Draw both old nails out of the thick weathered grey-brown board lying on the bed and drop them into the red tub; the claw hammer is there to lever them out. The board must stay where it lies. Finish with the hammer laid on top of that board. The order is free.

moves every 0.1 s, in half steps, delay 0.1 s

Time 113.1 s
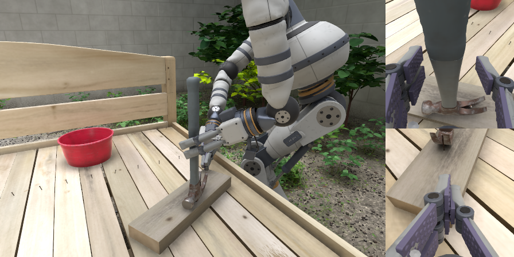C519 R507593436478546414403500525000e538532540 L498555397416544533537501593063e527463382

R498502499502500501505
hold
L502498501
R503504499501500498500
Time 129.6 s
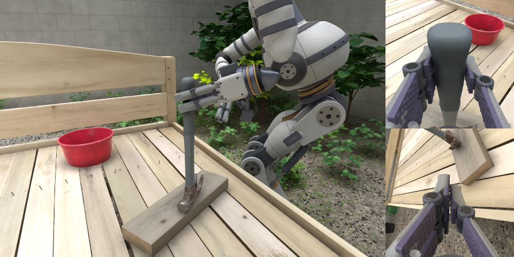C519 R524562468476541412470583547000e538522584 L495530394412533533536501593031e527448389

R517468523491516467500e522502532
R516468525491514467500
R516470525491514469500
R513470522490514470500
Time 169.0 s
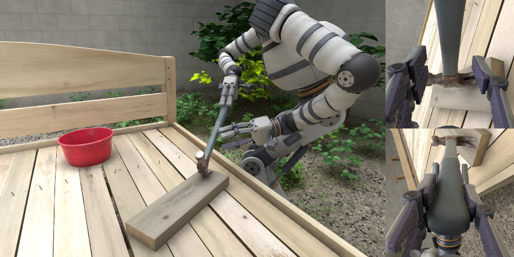C519 R529557477476544413517590541032e542518593 L524575440403523494518589542054e592517395

L450512496e452524486
L454510497e453522489
L462508498e467516492
L473506498e480510497
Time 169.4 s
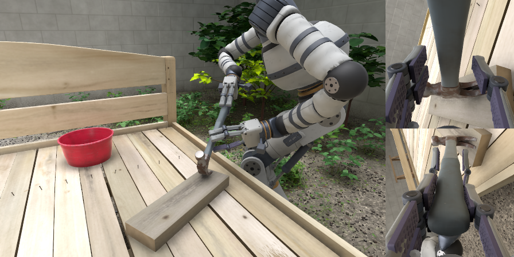C519 R529557477476544413517590541032e542518593 L515577440403522494518589541054e583521393

L485504499
hold
hold
hold
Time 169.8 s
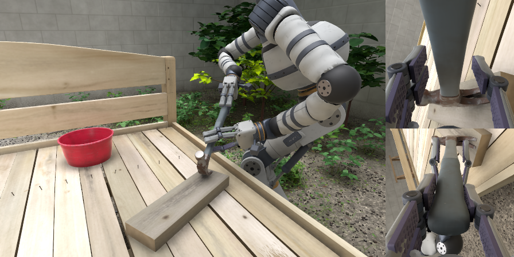C519 R529557477476544413517590541032e542518593 L512578440403523494518589541054e582522392

L500498500500500500460
L500500500500500500460
L500500500500500500460
L500500500500500500460
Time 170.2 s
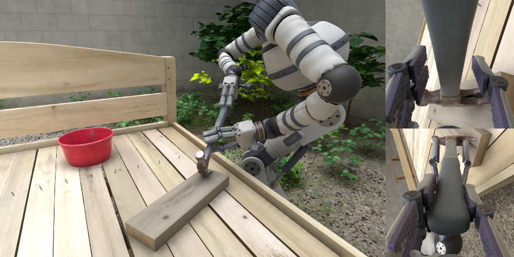C519 R529557477476544413517590541032e542518593 L512578440403523494518589541047e582522392

L500500500500500500463
hold
hold
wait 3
R500498500500500500528
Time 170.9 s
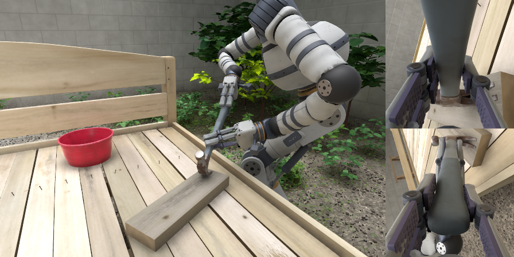C519 R529557477476544413517590541032e542518593 L512578440403523494518589542025e582522392

hold
hold
hold
hold
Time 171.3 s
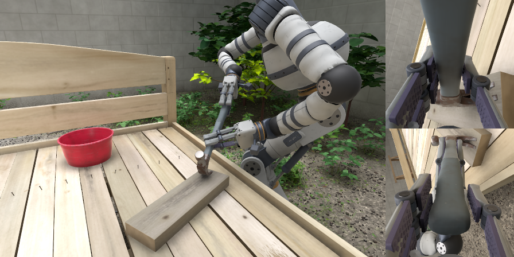C519 R529556477476544413517590541060e542518593 L512578440403523495518589542025e582522392

hold
hold
hold
R501496509
R507486526
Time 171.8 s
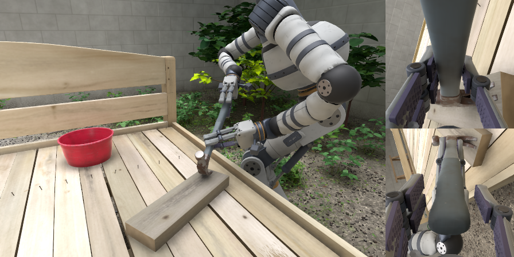C519 R529556477476544413517590541060e542517594 L512578440403523495518589542025e582522392

R508484531 Le494502500
R504492517 Le479504494
R501498503 Le467506490
R505492515 L495492490499500497500
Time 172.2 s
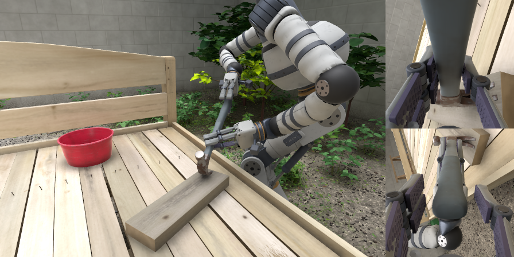C519 R530554482476544413517590541060e544515597 L512578440403523494518589542025e578522391

R510480540 L484478475494502493500
R514472552 L469468458487506489500
R513474550 L459472444479508483500
R510482536 L457482439475510480500
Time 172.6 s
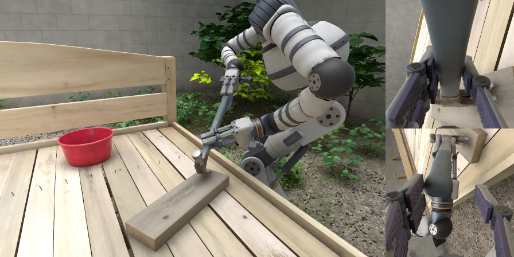C519 R532550490476544413517590541060e549508606 L508574433405530496527589537026e568512382

R506488524 L457492439474510477500
R504494512 L459500439474510477500
L458502437472512477500
L461504440473514475500
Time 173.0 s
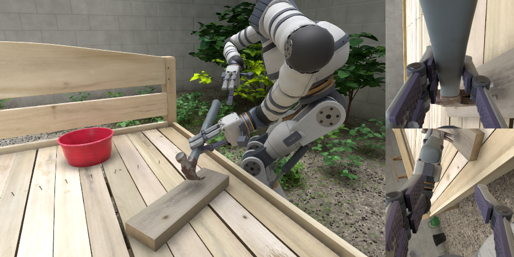C519 R533548494476544413517590541060e552505609 L499573420412547496545587519025e545495376

R499500502 L459504439475514476500e313416549
L460504442474514477500e336430572
L460500442472516479500
L468502449472514479500
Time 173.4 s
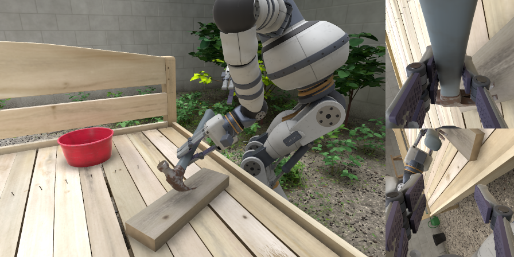C519 R533548494476544413517590541060e552505609 L491575409422563497563578499025e510478390

L477506459472510479500
L487508467470510478500
L489508472471510476500
L490508475471512476500e463476548
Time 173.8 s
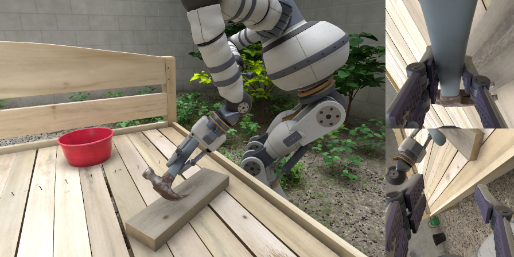C519 R533548494476544413517590541060e552505609 L486577401433574490574564479025e499472400

L490508475472512477500e468480546
L491510473475512476500
L491510473476512474500
L490508475476514472500
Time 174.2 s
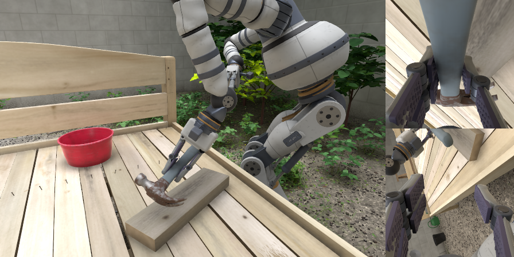C519 R533548494476544413517590541060e552505609 L484580396447583482581544462025e493468411

L490506477478514473500
L493510478478514474500
L498516482476514474500e473518560
L504522489477514476500e473532560
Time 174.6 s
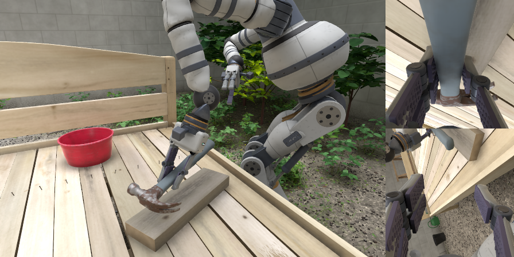C519 R533548494476544413517590541060e551505609 L483584391462589473583520449025e487469423

L508524495481512482500
L507528498486508486500
L506530500489504489500
L504520501
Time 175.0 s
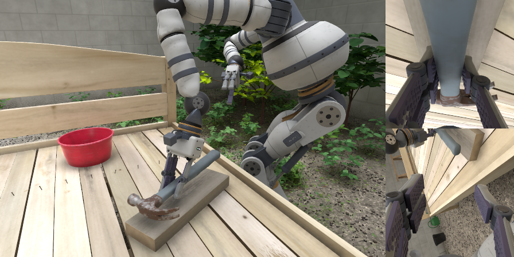C519 R533548494476544413517590541060e551505609 L484590390473590465581502441025e483478433

L502506501
L500498500499502502500
L500496500
L500496500497500501500
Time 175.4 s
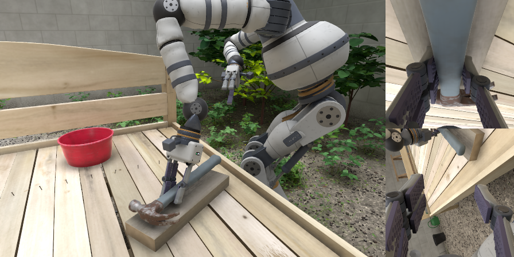C519 R533548494476544413517590541060e552505609 L484593390473589464580500440025e483480433

hold
hold
L500502500
L500506500
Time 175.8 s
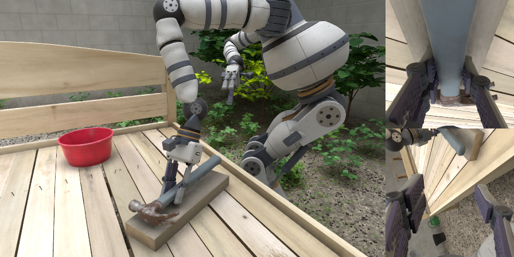C519 R533548494476544413517590541060e552505609 L484593390473589464580500441025e483480434

L502508501
L501506503
hold
L499506502
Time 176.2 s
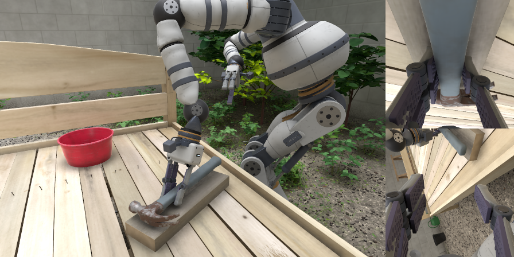C519 R533548494476544413517590541060e552505609 L484593390473589464581501441025e483481434

hold
hold
L500504500501500498500
L500500500506500496500
L500498500506500496500
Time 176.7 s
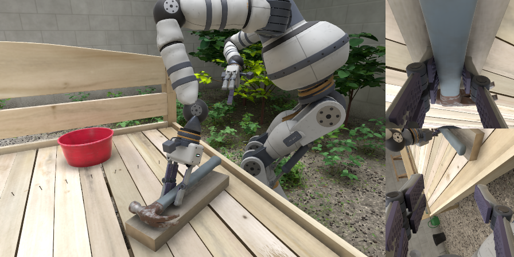C519 R533548494476544413517590541060e552505609 L484594390474591466581501441025e483479431

L500496500503500497500
hold
L500494500
hold
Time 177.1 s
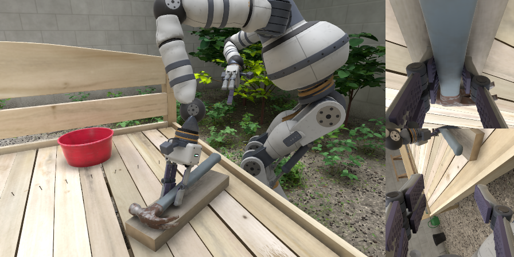C519 R533548494476544413517590541060e552505609 L484593390476592468581500441025e484478430

hold
hold
L500500500500500500510
hold
hold
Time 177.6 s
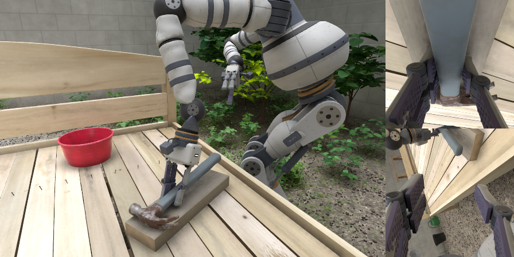C519 R533548494476544413517590541060e552505609 L484594389477592469581500441027e484478429

L500498500
hold
L500500500500500500491
L500500500
hold
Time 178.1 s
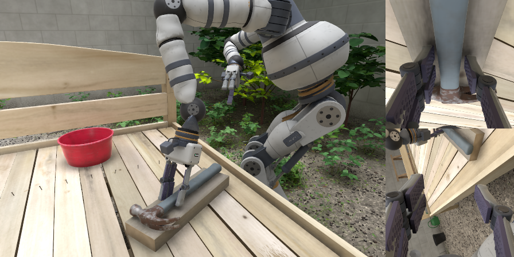C519 R533548494476544413517590541060e552505609 L484593390476592468581500441036e484478429

hold
hold
hold
L500500500500500500533
hold
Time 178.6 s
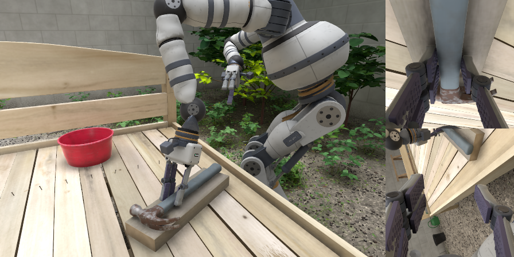C519 R533548494476544413517590541060e552505609 L484593389476592468581500441027e484478429

hold
hold
hold
hold
hold
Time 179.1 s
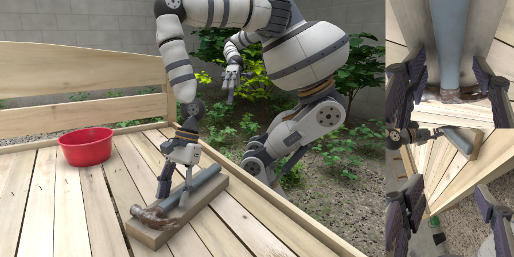C519 R533548494476544413517590541060e552505609 L484593389476592468581500441060e484478429

hold
L503492503
L507474509
L509456516499500502500e502456507
L506442519500502504500e505442508
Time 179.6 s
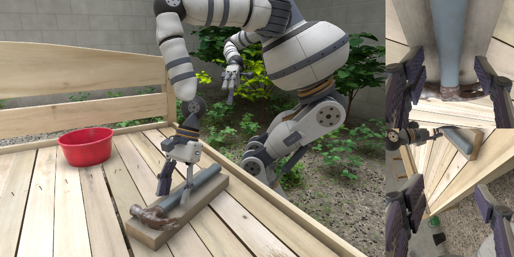C519 R533548494476544413517590541060e552505609 L485590391476592468580501441060e484473430

L499434519499504508500e507440515
L488430519499504513500e511440515
L484436515501504515500e514444509
L478440513500506517500e515450506
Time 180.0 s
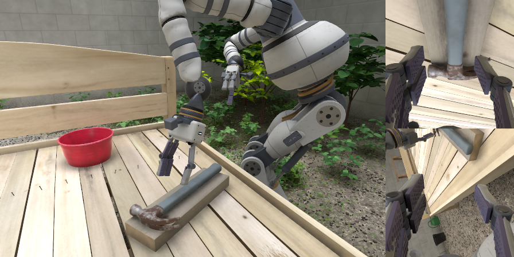C519 R533548494476544413517590541060e551505609 L484576395469590469579506439060e486460433

L481452510499504515500e513462505
L484460509499504513500
L490474505499504508500
L495488502
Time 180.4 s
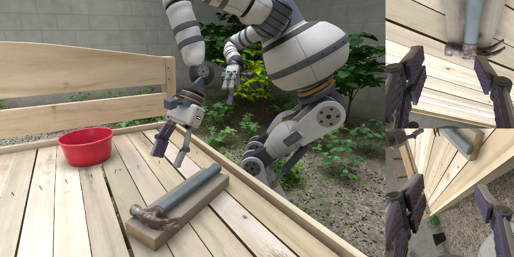C519 R533548494476544413517590541060e551505609 L481566397459586470576514436060e489453434

hold
L500500500
hold
hold
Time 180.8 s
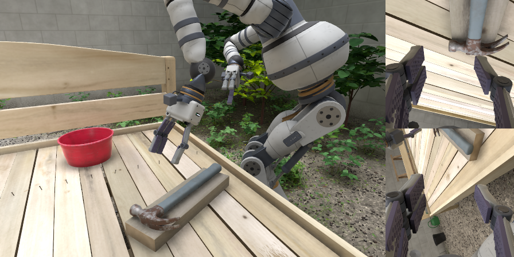C519 R533548494476544413517590541060e551505609 L480565397458586470575514436060e489453434

hold
hold
hold
hold
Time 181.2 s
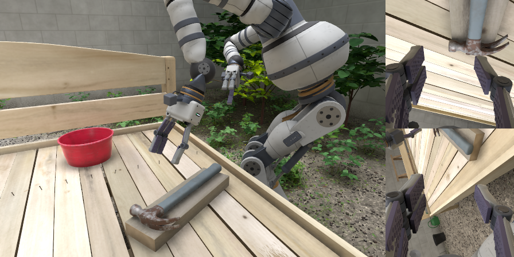C519 R533548494476544413517590541060e551505609 L480565397458586470575514436060e489453434

hold
hold
hold
hold
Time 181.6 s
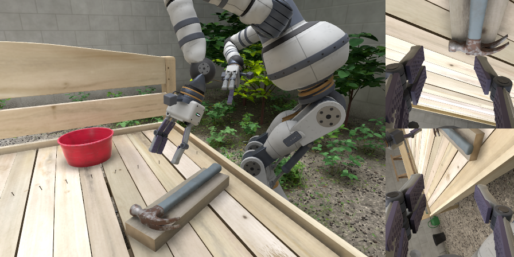C519 R533548494476544413517590541060e551505609 L480565397458586470575514436060e489453434

done
